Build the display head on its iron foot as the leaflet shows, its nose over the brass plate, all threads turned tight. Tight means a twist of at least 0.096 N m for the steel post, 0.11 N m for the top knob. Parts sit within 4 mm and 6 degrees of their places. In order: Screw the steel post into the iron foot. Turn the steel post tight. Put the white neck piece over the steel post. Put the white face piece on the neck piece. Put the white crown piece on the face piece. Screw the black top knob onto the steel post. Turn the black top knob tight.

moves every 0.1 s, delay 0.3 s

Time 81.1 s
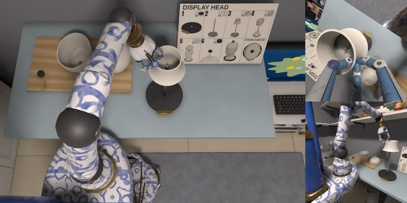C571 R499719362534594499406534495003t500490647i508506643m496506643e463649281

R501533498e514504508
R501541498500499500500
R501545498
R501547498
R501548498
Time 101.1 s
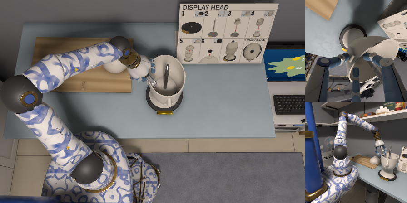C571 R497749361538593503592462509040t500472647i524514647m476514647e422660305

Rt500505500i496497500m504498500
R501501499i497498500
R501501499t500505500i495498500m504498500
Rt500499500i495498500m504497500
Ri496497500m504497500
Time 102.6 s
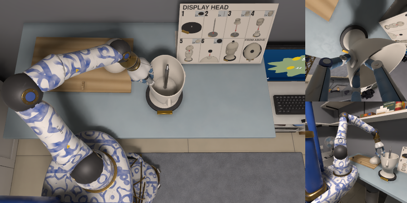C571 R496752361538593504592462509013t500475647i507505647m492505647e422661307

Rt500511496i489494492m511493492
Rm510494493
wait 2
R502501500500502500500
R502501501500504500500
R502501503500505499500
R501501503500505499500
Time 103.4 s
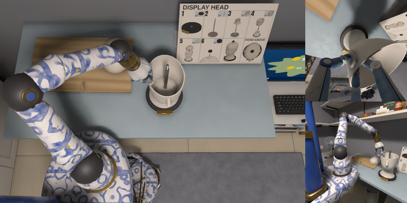C571 R496752361537593504592463509008t500477647i505503646m494503646e422660307

R501501502500504499500
R502501502500504500500
hold
hold
hold
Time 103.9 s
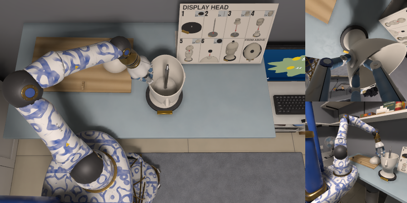C571 R496752363537593500593463501008t500477647i505503646m494503646e421663311

Rt500509496i491495494
Rt500506497i497499497m503499497
Rt500500499i509506500m491506500
Rt500497500i517510501m484510501
Rt500496501i518510502m483509502
R501501499i513507501m487507501
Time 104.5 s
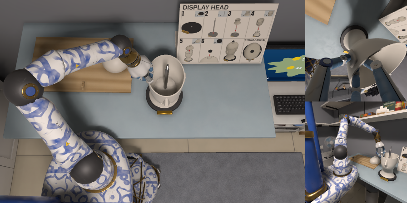C571 R496753363537593499593463500009t500477646i506504645m494504645e421664311

Rt500498500i505503500m495503500
hold
R502499499
R502492499
R501484499
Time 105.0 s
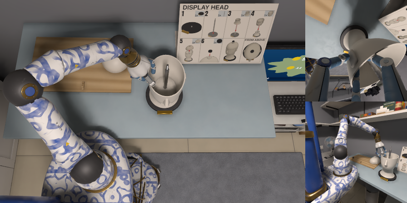C571 R496752363537593499593463500039t500473647i524514646m476514646e420664311

R498477499t500501500
R494474500m500499500
R491478500
R491486499
R495494499
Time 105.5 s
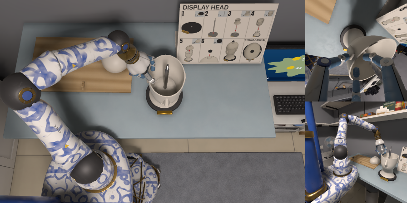C571 R495743363537593500593463500039t500473647i523514646m476514646e419661307

R499499499
hold
hold
R496503507502505501500t500494500i505503500m495503500
R490505517505510503500t500493500i506503500m494504500
R483508529507516505500t500494500
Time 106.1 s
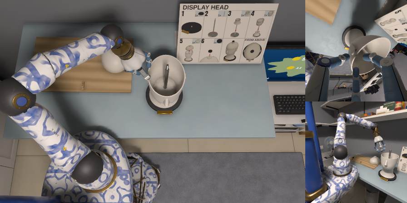C571 R492739363537593499593463500038t500473647i523514646m476513646e418661304

R478511537509521507500
R474515543510525508500
R472518545510527508500
R472521545509528509500e494531531
R472523545509528509500e497531529
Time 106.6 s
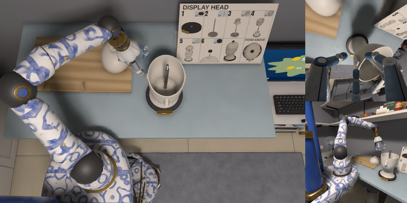C571 R483742377530595500591471471052t500466647i529517646m471517646e415670316

R473526544509528509500
R473528543508528510500
R475528539506526510500
R479526534505523508500
R484521525504518506500
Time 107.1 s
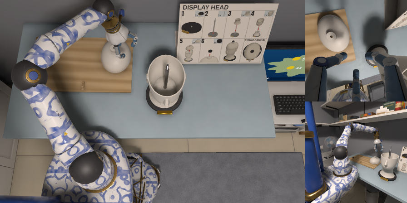C571 R468753399517599502570489430052t500466647i529517646m470517646e415682329

R490514516503512505500
R495507507503506503500
hold
R501500499
hold
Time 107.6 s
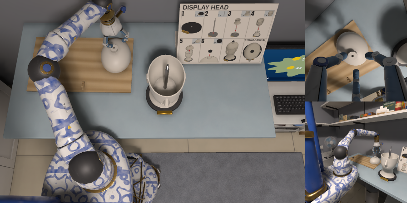C571 R457765416505600504539502408052t500466647i529517646m470517646e419695340

hold
hold
hold
R501499498
hold
hold
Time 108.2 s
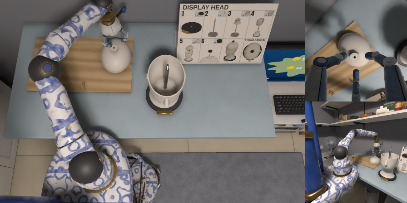C571 R457765416505600506538503408052t500466647i529517646m470517646e419695339

hold
R496506495
R490511492
R490516493
R496520495
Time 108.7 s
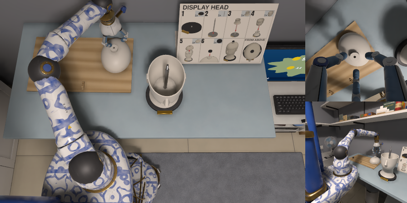C571 R456766415504600506538503408052t500466647i529517646m470517646e418695339

R500522497
R501521498
R501520499
R501518499t500503500i498499500m502499500
R502511498t500505500i496498500m504498500
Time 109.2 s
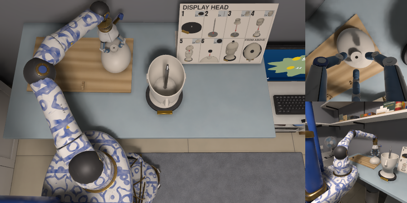C571 R453776414504600505538503408052t500466647i529517646m470517646e414698339

Rt500505500
R501500499t500505500i496498500m503498500
Rt500505500i496498500m503498500
Rt500505500i496498500m503498500
Rt500505500i496498500m503498500
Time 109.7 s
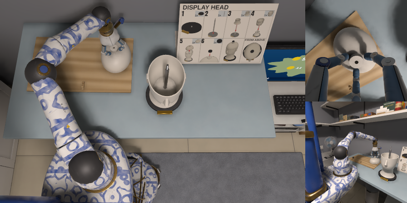C571 R453781414504600505538503408044t500471647i526515646m474515646e414700340

Rt500505500i499499500m503498500
Rt500505500i501500500m503498500
Rt500499500m503498501
Rm504498500
Rt500505498i494496498m504498498
Rt500510497i490494497m508495496
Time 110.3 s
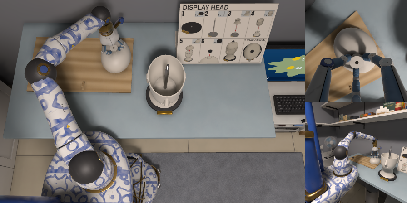C571 R453780414504600506538503408034t500478647i524514647m479512647e413700340

Rt500507498i493496498m505497498
Rt500507497i493495497m506496497
Rt500508497i491494496m508495496
Ri490494496
Rt500509497m509495496
hold
R502499498i490493496m509494496
R502490498t500509496i489493495
R501478497
R501467491t500510496m510494495e497485491
R502461482i488492495m511493495
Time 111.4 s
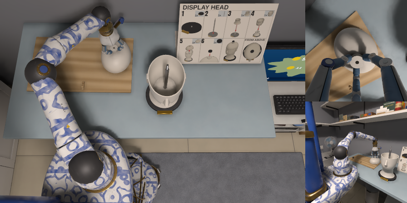C571 R453779414504600506538503408030t500480647i522513646m481512646e414699339

R503461467t500511495i486491494m512492494
R504464454
R505467446
R507469446m512493494
R511466449
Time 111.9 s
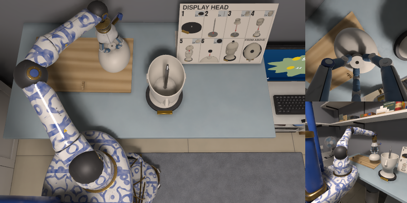C571 R454760401505600506538504408030t500480647i521513646m480512646e410685328

R515462453498500501500e498474466
R520458459e504476470
R525455466
R529453474
R533451480
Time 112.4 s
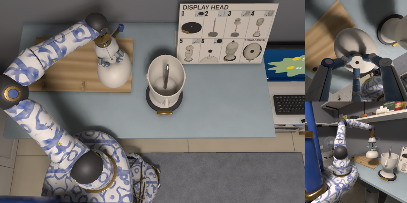C571 R460740376504600507538505408030t500480647i521514646m481512646e409667308

R535451484
R535451485
R533454487
R529460489
R523470491
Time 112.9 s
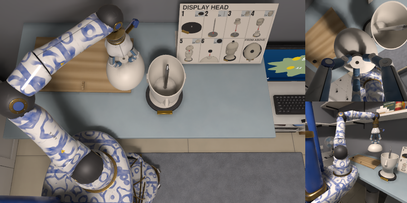C571 R474717366504600506538504408030t500480646i522513646m481512646e418660302

R516480493
R508490496
hold
hold
hold
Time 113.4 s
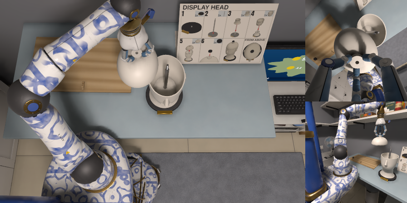C571 R486700361505600505538503408030t500480646i522513646m481512646e429656302

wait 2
R502501500
hold
R502501500
R502501499
hold
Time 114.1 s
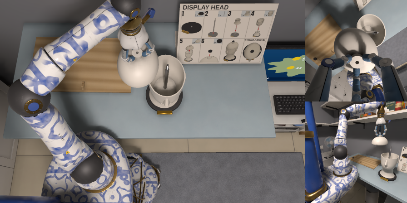C571 R486700361505600505538503408030t500480646i522513646m481512646e429656302

hold
R513500500
R525500501
R537501501501500500500i486491493m511493495
R544501502
R547504502
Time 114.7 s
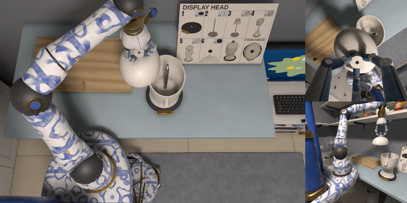C571 R491700362505600505538503408030t500480646i522513646m481512646e432657305

R545511502501500499500
R531523501
R515532499
R506535499
R502532499
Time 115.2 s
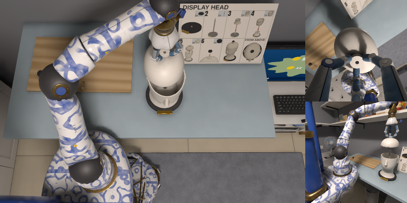C571 R512705363505600506538504408030t500480647i521514646m480512646e445661315

R501524499
R501515499
R502510499
R502509499
hold
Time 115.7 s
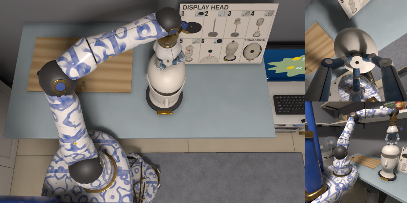C571 R513719363505600506538504408030t500480647i521514646m480512646e443662317

hold
hold
R502505499
R501509499
R501511500
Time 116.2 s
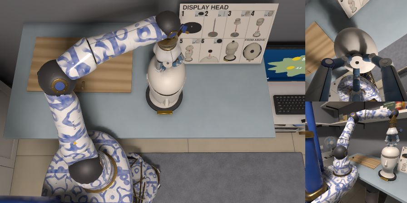C571 R513721363506600506538504408030t500480647i521514646m480512646e442662317

R502511500
R502511499e491500499
R502509499
R502506499
hold
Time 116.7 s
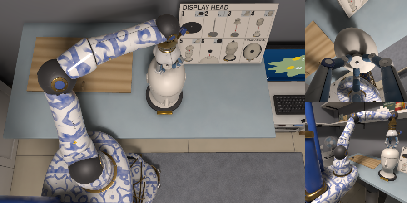C571 R513727363505600506538504408030t500480647i521514646m480512646e442663318

Rt499512495i487492494m511494496
hold
Rt499509497i490494496m509496497
R502504499t500503499i496498499m503498499
Rt500499500i501500500m499500500
Rt500499500
Rt500498500i501501500m498501500
Rt500498500i502501500
Rt500493500i505503500m494503501
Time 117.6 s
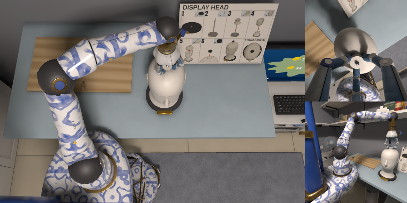C571 R513727363506600507538504408033t500478647i523514646m480512646e442663318

Rt500491499i507503500m490505501
Ri504501500m489506501
Rt500497500i501500500m490505501
R501500499i499499500m493504501
R501490499
R502479500m501499500
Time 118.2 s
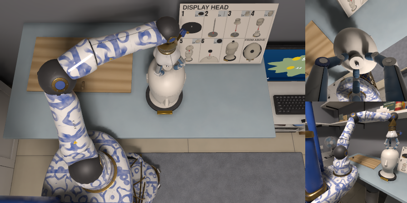C571 R513728363505600506538504408049t500468646i529517646m472517646e442663318

R502475500m505497500
R502478499
R502487499
hold
hold
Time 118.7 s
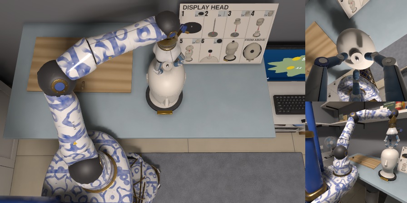C571 R513719363506600507538504408050t500468647i528516646m470517646e443662316

hold
R494501491500495500500
R484501483499490500500
R469503476499484500500
R458507476498479500500e467482451
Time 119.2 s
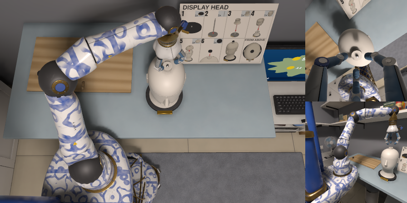C571 R513717363506600507538504408048t500468647i528516646m472516646e443662316

R450514482498475500500e467487453
R446520492497474500500
R444525504497474500500
R445528513498475500500
R447529516498476500500
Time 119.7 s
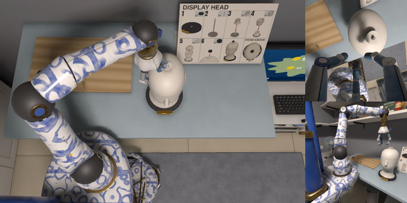C571 R491721353505600507569501427048t500468647i528516646m472516646e429653293

R448529516498477500500
R448529516498477500500
R448529516499477500500
R448529517499477501500
R447528517499476501500
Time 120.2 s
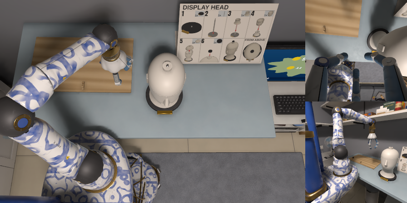C571 R462736361504600504594497465048t500468647i528516646m472516646e420655289

R448528517500476501500
R448529517500477501500
R448529517499477501500
R447529517499476501500
R447529517500476502500
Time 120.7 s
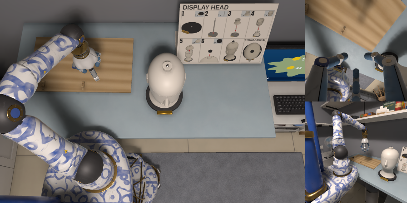C571 R435749369504600502600496504048t500468647i528516646m472516646e413658293

R448529517500477502500e476528522
R448529518500477501500e476531523
R448529518500477502500e470539522
R447529518500477502500e467546521
R448529518500476502500e469549520
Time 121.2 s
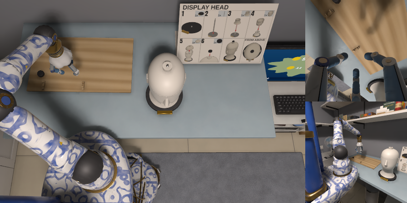C571 R403766380503600501587497549048t500468647i528516646m472516646e399672304

R451527517500478502500e474550520
R456525514500480502500e479549519
R467519510500485501500
R479513507500490501500
R491506504501495502500
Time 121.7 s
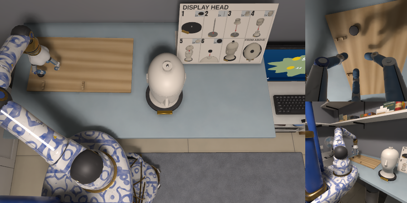C571 R375781389501600500560499580048t500468647i528516646m472516646e386692312

R498502500
hold
hold
hold
R502500499500500500500
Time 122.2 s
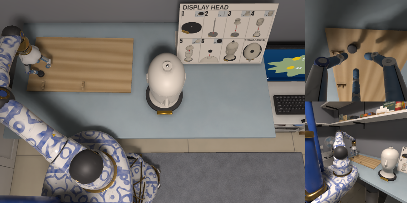C571 R367786392501600500549500587048t500468647i528516646m472516646e385697314

R499502497
R494505493
R492509491
R494513492
R498517495
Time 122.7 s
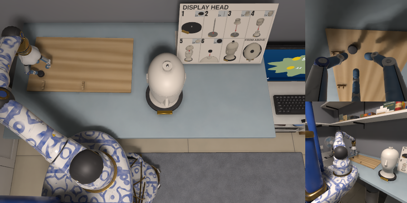C571 R365787391500600500549500587048t500468647i528516646m472516646e384698313

R501519497
R501518498
R502516498
R502511498t500505500i497498500m504498500
R502505499
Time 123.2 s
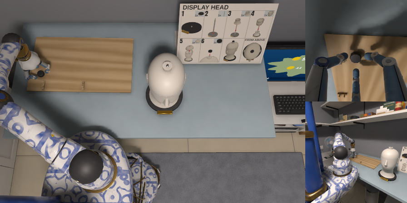C571 R363794389500600500549500587048t500468647i528516646m472516646e382701313

Rt500505500i497498500m504498500
Rt500505500i497498500m504498500
Rt500505500i497498500m504498500
Rt500505500i497498500m504498500
Rt500505500i497498500m504497500
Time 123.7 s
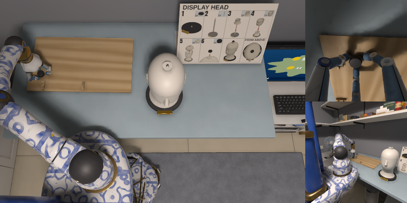C571 R363798389500600500549500587038t500475647i524514646m476514646e382703314

Rt500505500i497498500m504497500
Rt500502499i498499499m502499499
Rt500506497i493496497m507496496
Rt500510495i488493495m512493494
Rt500511495i487492494m513492493
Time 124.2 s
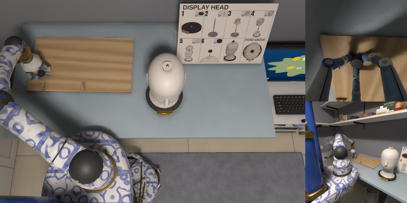C571 R363798389500600500549500587030t500480647i522513647m480512647e382703314

hold
hold
hold
Rm512492495
R502499498
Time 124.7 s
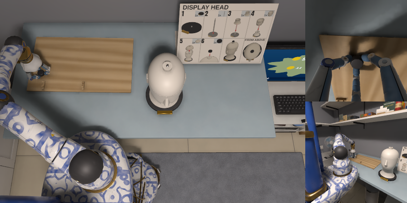C571 R363798389500600500549500587028t500481646i521512646m481512646e382703314

hold
R501499498
hold
hold
R503488498500499500500
R507476496500497500500
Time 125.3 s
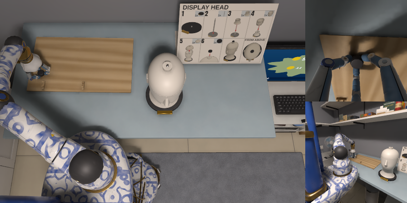C571 R363798389500600500549500587028t500481646i521512646m481512646e382703314

R518466491500491500500
R530461484500484500500e504476487
R542462479500478501500e508469483
R550466475499474500500e515466484
R554468473499472499500e521465486
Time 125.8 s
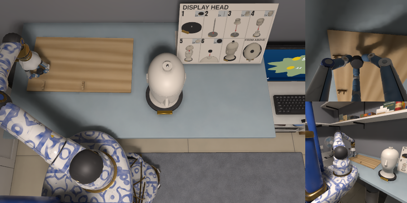C571 R368787387500600500540500592028t500481646i521512646m481512646e384692308

R554468473499472499500e525465486
R553468474499471500500
R554469475499471499500
R555468478499471499500
R555467480498471499500
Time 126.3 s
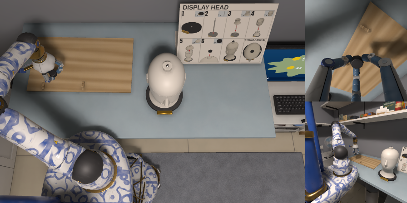C571 R394769374499600501493499600028t500481646i521512646m481512646e399668297

R556467483499471499500
R557468485499471499500e540482490
R557467487499471499500
R558466490499471500500
R557466493499471500500
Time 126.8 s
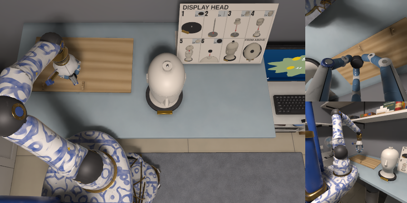C571 R423752364499600501443499582028t500481646i521512646m481512646e425652287

R558466496500471499500
R558466499500471499500
R558466501499471499500
R557466503499472499500e490504520
R557467504500472500500
